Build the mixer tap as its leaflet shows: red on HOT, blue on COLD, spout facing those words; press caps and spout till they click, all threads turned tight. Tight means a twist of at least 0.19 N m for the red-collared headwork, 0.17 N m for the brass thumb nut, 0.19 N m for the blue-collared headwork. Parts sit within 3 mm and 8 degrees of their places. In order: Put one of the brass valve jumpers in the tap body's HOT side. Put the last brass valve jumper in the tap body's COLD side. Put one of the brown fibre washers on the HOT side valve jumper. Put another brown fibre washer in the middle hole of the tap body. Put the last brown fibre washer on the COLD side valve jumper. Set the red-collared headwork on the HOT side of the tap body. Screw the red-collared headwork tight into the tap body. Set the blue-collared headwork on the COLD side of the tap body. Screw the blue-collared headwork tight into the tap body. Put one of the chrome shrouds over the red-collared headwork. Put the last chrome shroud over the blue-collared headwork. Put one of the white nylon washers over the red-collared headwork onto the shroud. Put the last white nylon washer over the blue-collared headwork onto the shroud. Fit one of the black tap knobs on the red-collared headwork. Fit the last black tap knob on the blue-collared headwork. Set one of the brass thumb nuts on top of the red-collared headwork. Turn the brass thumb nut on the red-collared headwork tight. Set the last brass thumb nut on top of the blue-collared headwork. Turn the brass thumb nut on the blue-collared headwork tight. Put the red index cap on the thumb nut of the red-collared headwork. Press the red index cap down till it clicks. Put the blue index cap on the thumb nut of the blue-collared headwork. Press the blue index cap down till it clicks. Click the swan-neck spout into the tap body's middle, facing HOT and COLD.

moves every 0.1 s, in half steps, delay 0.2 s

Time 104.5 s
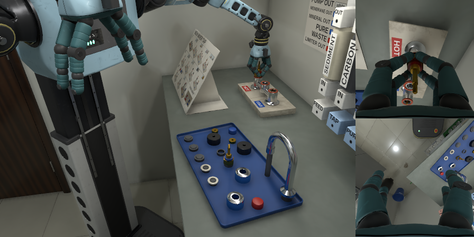C531 R469536353500600500561500580112t519434631i519566631m481566631r481434631e394477337 L585622546499600500598501517001t520508629i519491630m481492629r481510629e520528533

L498498499498648499500
L498498499501648498500
L498498499501648498500
L498498499501650498500
L498498499500650500500
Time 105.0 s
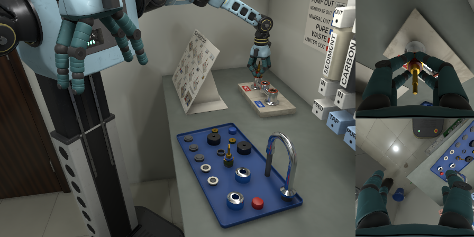C531 R469536353500600500561500580112t519434631i519566631m481566631r481434631e394477337 L585622547499600500568500426001t520508629i519491630m481492629r481510629e520528533

L498498499500650500500
L498498499500650500500
L497498497498650499500
L497498497498650499500
L497498497500650500500
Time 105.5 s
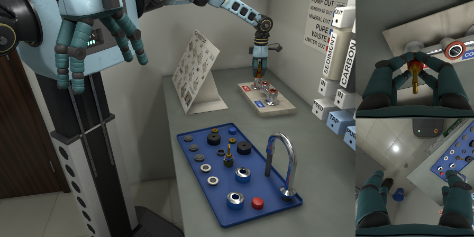C531 R469536353500600500561500580112t519434631i519566631m481566631r481434631e394477337 L585622547500600501473501404001t520508629i519491630m481492629r481510629e520528533

L496498499500642500500
L496498499500604500500t499491496i500518491m500517491r500483491
L496498499500560500500
hold
L496498499500508500500
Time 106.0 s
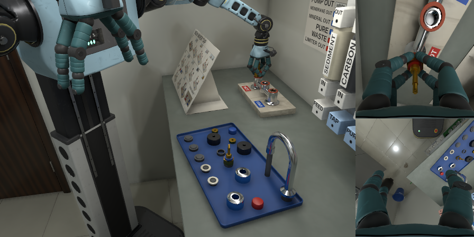C531 R469536353500600500561500580112t519434631i519566631m481566631r481434631e394477337 L585622547500600500408500461001t520508629i519491630m481492629r481510629e520528533

hold
hold
Lt499492496i500517491m500516491r500484492
Lt499497498i500511494m500510495r500490495
Lt499506501i500498499m500497499r500502499
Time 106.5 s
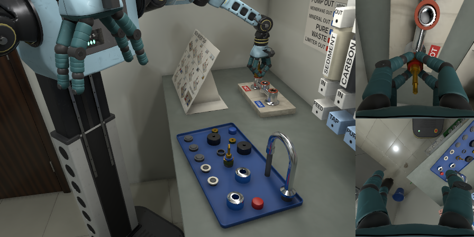C531 R469536353500600500561500580112t519434631i519566631m481566631r481434631e394477337 L585622547500600500406500467001t520508629i519491630m481492629r481510629e520528533

Lt499512502i500489501m500488501r500510501
Lt499512503i500488502m500487502r500511502
Lt499510502i500488502m500487502r500511502
Lt500503501i500494501m500493501r500506501
Li500498500m500498500r500502500
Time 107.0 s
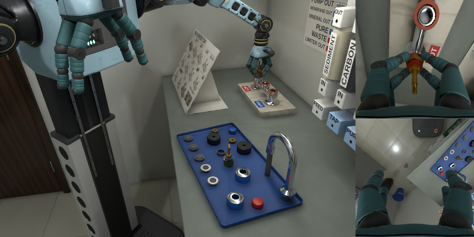C531 R469536353500600500561500580112t519434631i519566631m481566631r481434631e394477337 L585622547500600500406500467022t519520631i519482631m481482631r481518631e520528533

L498498499500492500500m500501500r500499500
L496496499500456500500i500501500r500499500
L496496499500412500500
L496496499500376500500
L498496499500360500500
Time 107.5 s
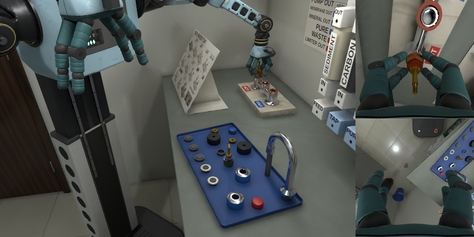C531 R469536353500600500561500580112t519434631i519566631m481566631r481434631e394477337 L585622547500600500410500457027t519522632i519478631m481479631r481521631e520528533

L498498499500354500500
L498498499500352500500
L496498499501350498500
L496498499501350498500
L496496501500352500500
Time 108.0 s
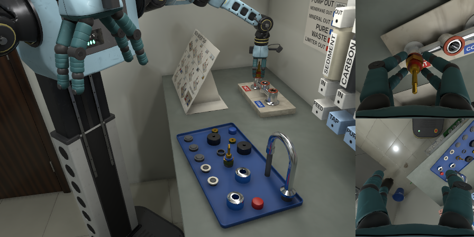C531 R469536353500600500561500580112t519434631i519566631m481566631r481434631e394477337 L585622546499600500481500402026t519522632i519479631m481479631r481521631e520528533

L496498501500352500500
L498498501500352500500
L498498499502350501500
L498498499500350500500
L496498499500350500500
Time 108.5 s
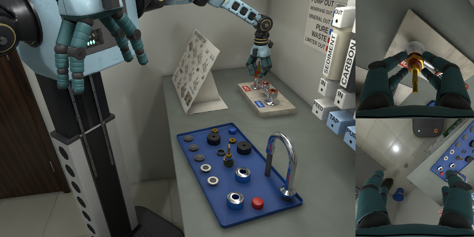C531 R469536353500600500561500580112t519434631i519566631m481566631r481434631e394477337 L585622547500600500573500432026t519522632i519479631m481479631r481521631e520528533

L496498499500352500500
L496498499500352500500
L498498499500352500500
L496498499500350500500
L498498499500350500500
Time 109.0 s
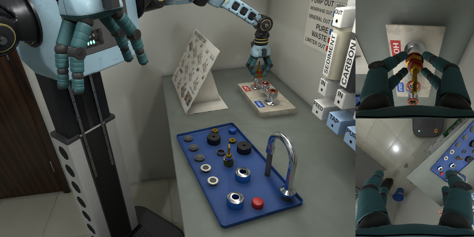C531 R469536353500600500561500580112t519434631i519566631m481566631r481434631e394477337 L585622546500600500597500525026t519522632i519479631m481479631r481521631e520528533

L496498499500350500500
L498496499500350500500
L496498499500352500500
L496496501500352500500
L496498501500352500500
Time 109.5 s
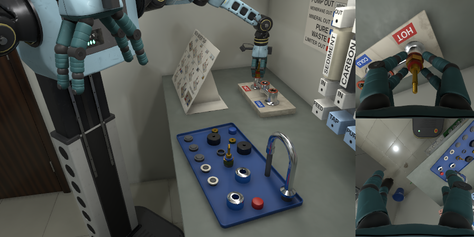C531 R469536353500600500561500580112t519434631i519566631m481566631r481434631e394477337 L585622546500600500530500595026t519522632i519479631m481479631r481521631e520528533

L498498499500350500500
L498498499500358500500
L498498499500396500500
L498498499500440500500
L496498499500474500500
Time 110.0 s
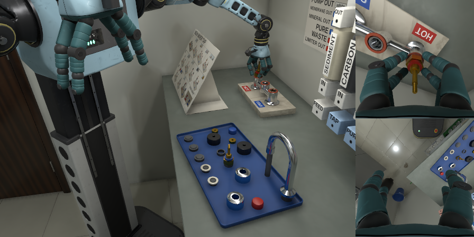C531 R469536353500600500561500580112t519434631i519566631m481566631r481434631e394477337 L585622546500600500437500578026t519522632i519479631m481479631r481521631e520528533

hold
hold
hold
Lt500494500i500505500m500505500r500495500
hold
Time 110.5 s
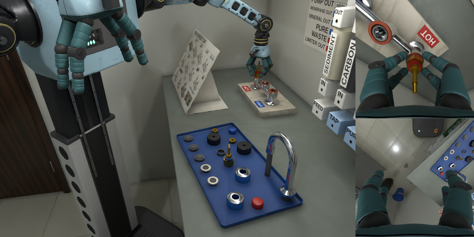C531 R469536353500600500561500580112t519434631i519566631m481566631r481434631e394477337 L585622546500600500424500565026t519522632i519479631m481479631r481521631e520528533

Lt500494500i500505500m500505500r500495500
Lt500494500i500505500m500505500r500495500
Li500505500m500505500r500495500
Lt500496498i500505498m500505498r500495498
Lt500487494i500518492m500518492r500482492
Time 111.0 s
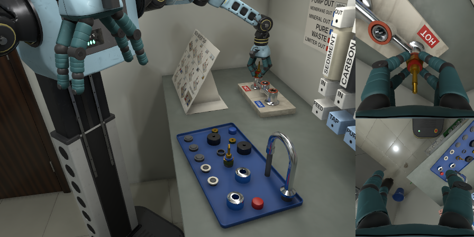C531 R469536353500600500561500580112t519434631i519566631m481566631r481434631e394477337 L585622546500600500424500565012t519513632i519485631m481485631r481515631e520528533

Lt500486493i500520490m500521490r500480490
L498496499500508500500t500489495i500516492m500517492r500483492
L496496499500544500500t499492497i500514494m500514494r500486494
L496496501498586499500i500512495m500512495r500487495
L496496501498620499500t499494497i500511495m500511495r500488495
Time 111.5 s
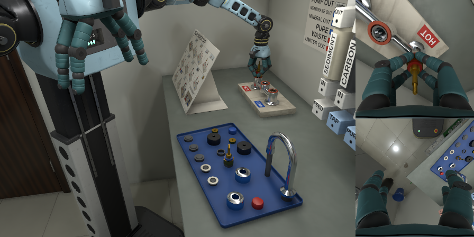C531 R469536353500600500561500580112t519434631i519566631m481566631r481434631e394477337 L585622546500600500425500567001t520508629i519491629m481490629r481510629e520528533

L496498501498636499500t499494497i500511495r500489495
L496498499501642498500i500510495m500510495
L496498499501644498500t499494498
L498496499500646500500
L498496499500646500500i500510496m500510496
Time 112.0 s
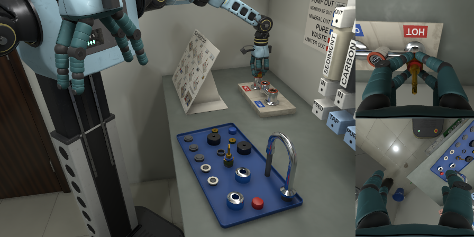C531 R469536353500600500561500580112t519434631i519566631m481566631r481434631e394477337 L585622547500600499496501600001t519508629i519490630m481490630r481510630e520528533

L498498499500646500500t499495498r500490496
L496498499500646500500i500509497m500509497r500491497
L496498499500646500500t499496498i500507497m500507497r500493497
L496498499500646500500t499497499i500506498m500506498r500494498
L496498499500644500500t499498499i500505498m500505498r500495498
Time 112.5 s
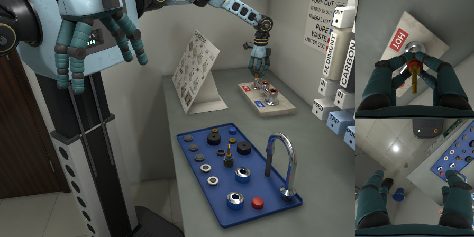C531 R469536353500600500561500580112t519434631i519566631m481566631r481434631e394477337 L585622547499600500581501559002t519508630i519490630m481490630r481511630e520528533

L496498499501644498500i500504498m500504498
L496498499501644498500t499498499r500496498
L496498499500646500500
L496498499500646500500t499496499i500506498m500506498r500493498
L496498499500646500500t500494497i500509496m500509496r500490496
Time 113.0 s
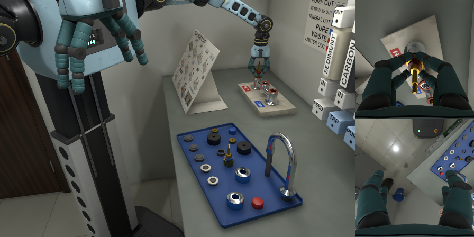C531 R469536353500600500561500580112t519434631i519566631m481566631r481434631e394477337 L585622547500600500594500466003t519509630i519490630m481489630r481512630e520528533

L496498499498646499500i500510496m500510496r500489496
L496498499500646500500t499495498i500509496m500509496r500491496
L496498499500646500500m500508497
L496498499500638500500m500509496r500491496
L496496499500602500500m500507497
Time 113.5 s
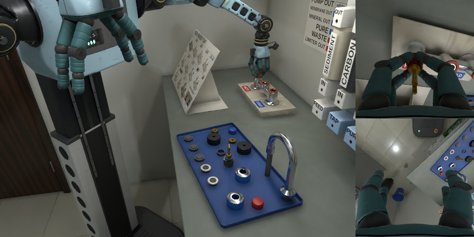C531 R469536353500600500561500580112t519434631i519566631m481566631r481434631e394477337 L585622547500600500523500403002t519508629i519490630m481490630r481511630e520528533

Lt498499499i500509497m500504498r500492497
L496496499500526500500t499499500i500506498m500503499r500495498
Lt499501500i500503499m500501500r500498499
Lt499500500
hold
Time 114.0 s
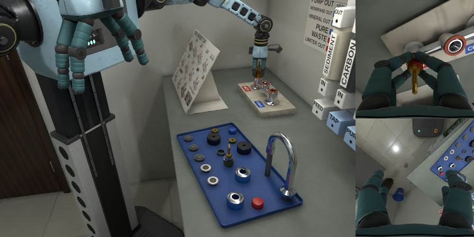C531 R469536353500600500561500580112t519434631i519566631m481566631r481434631e394477337 L585622547500600501470500405002t520508630i519489630m481491630r481511630e520528533

hold
Lt499503501i500500499m500499500r500501500
Lt499508501i500494500m500493500r500506500
Lt499512501i500491501m500490501r500509501
Lt499511501i500491501m500489501r500509501
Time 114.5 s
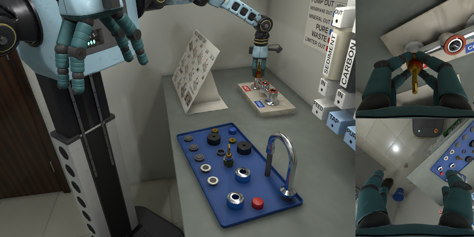C531 R469536353500600500561500580112t519434631i519566631m481566631r481434631e394477337 L585622547500600500469500405005t520509630i519488630m481489630r481512630e520528533

Lt499508501m500491501
Lt500502500m500496500r500503500
Li500499500m500499500r500501500
L498498499500494500500m500501500
L498498499500460500500
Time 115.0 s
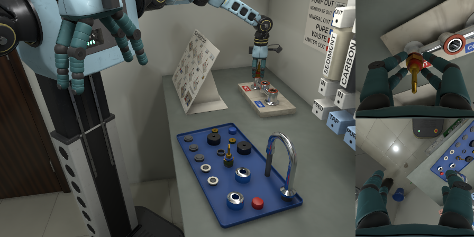C531 R469536353500600500561500580112t519434631i519566631m481566631r481434631e394477337 L585622547500600501469500405026t519522631i519479631m481478631r481521631e520528533

L498496499500422500500
L498496499500392500500
L496496499500378500500
L496498499500374500500
L496498499501372498500
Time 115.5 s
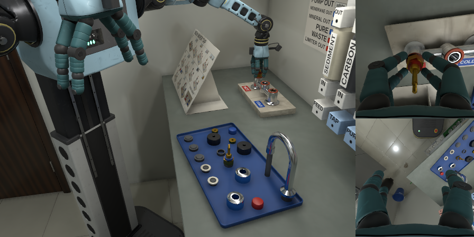C531 R469536353500600500561500580112t519434631i519566631m481566631r481434631e394477337 L585622547499600500508500400026t519521631i519479631m481479631r481521631e520528533

L496498499501372498500
L496498501500372500500
L498498501500372500500
L498498501500370500500
L498498499500370500500
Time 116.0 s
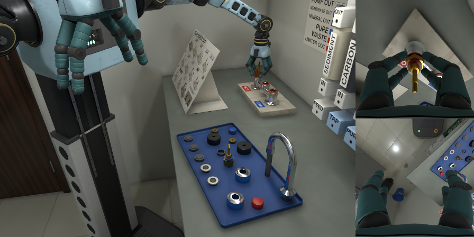C531 R469536353500600500561500580112t519434631i519566631m481566631r481434631e394477337 L585622547500600500581500441026t519521631i519479631m481479631r481521631e520528533

L496498499500376500500
L496496499500410500500
L496496499500448500500
hold
hold
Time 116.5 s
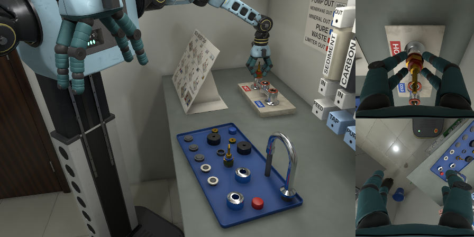C531 R469536353500600500561500580112t519434631i519566631m481566631r481434631e394477337 L585622547500600500599500516026t519521631i519479631m481479631r481521631e520528533

hold
hold
Lt500495500i500505500m500505500r500495500
hold
Lt500495500i500505500m500505500
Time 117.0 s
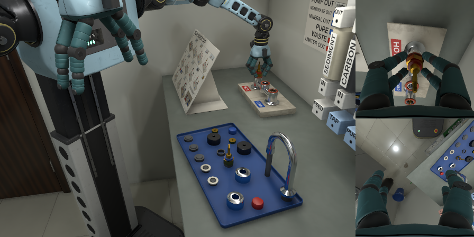C531 R469536353500600500561500580112t519434631i519566631m481566631r481434631e394477337 L585622547500600500598500521026t519521631i519479631m481479631r481521631e520528533

Lt500495500i500505500m500505500r500495500
Lt500495500i500505500m500505500r500495500
Lt500499500i500501500m500501500r500499500
Lt500485493i500522489m500523489r500478489
Lt500474484i500537474m500538474r500463474
